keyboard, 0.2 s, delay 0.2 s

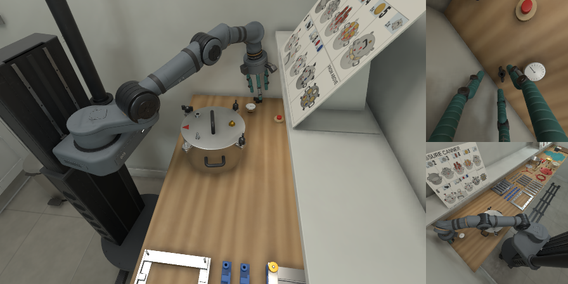R 199 649 966, 21 97 11, -2 12 -99, 64. Base. Camera 712, -3 72 70, 100 4 0

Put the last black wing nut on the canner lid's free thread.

> d2 f14 w1
